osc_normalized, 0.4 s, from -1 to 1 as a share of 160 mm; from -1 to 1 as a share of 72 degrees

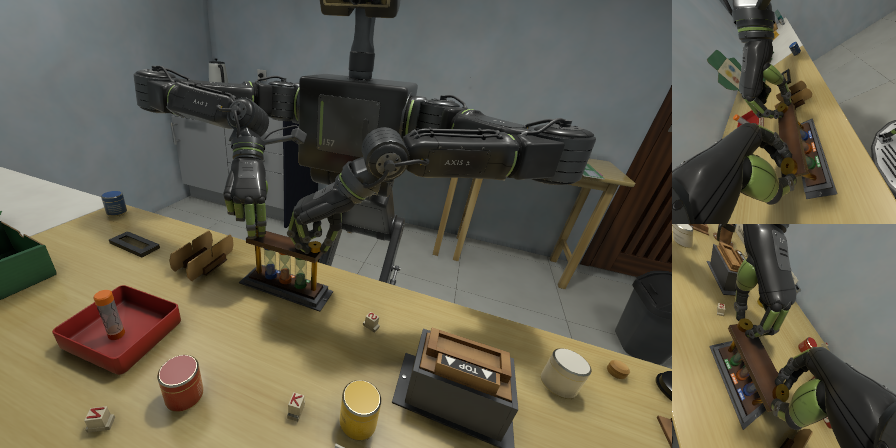R 423 -64 131, 0 -1 -100, 86 51 -1, 18, tips 15 30 124, 24 62 125, 6 64 125, -10 41 57, -22 41 52. L 428 70 131, -2 -1 -100, -25 97 0, 18, tips 15 -31 124, 23 -66 125, 6 -62 124, -10 -43 56, -22 -42 51. Base. Camera 912 279 466, -83 -29 -48, -37 93 7

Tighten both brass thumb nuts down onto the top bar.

[0.009, -0.001, 0.000, -0.001, -0.004, -0.594, 0.93, 0.000, 0.000, 0.000, 0.000, 0.000, 0.000, 0.000, 0.000, 0.000, -0.003, 0.008, -0.005, -0.002, 0.006, -0.007, 0.003, -0.003, 0.003, -0.004, -0.005, -0.590, 0.95, 0.000, 0.000, 0.000, 0.000, 0.000, 0.000, 0.000, 0.000, 0.000, 0.000, 0.000, 0.000, 0.000, 0.000, 0.000, 0.000, 0.000, 0.000]
